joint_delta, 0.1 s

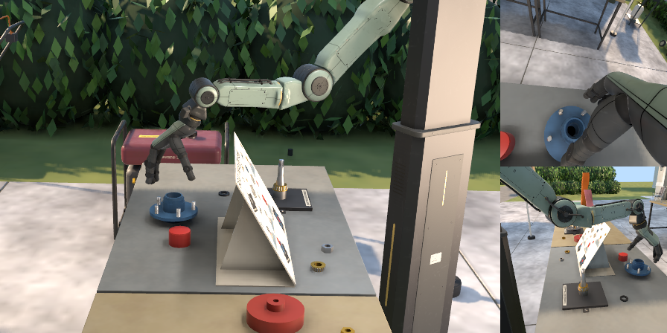R joints -80 39 56 -10 -70 52, 198 718 128, -32 6 -95, 79 57 -23, 115, tips 19 -13 147, 27 123 150, 5 126 150, -16 126 146. Torso joints 808. Base. Camera -1548 1551 816, 80 -51 -32, -53 -85 3

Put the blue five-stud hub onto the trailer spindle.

R494508459493536515500t500500500i500501500m500500500r500500500 B500500500
